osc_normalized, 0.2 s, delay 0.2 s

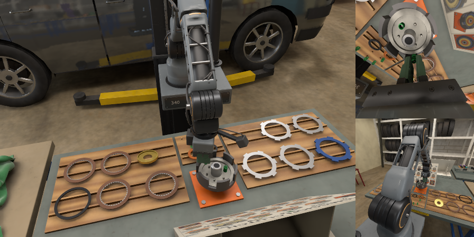R 551 0 136, 0 0 -100, 96 -28 0, 11. Base. Camera 1009 -102 673, -77 5 -64, 11 99 -5

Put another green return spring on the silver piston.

[-0.001, 0.002, -0.003, 0.000, 0.000, 0.000, 0.80, 0.000, 0.000, 0.000]
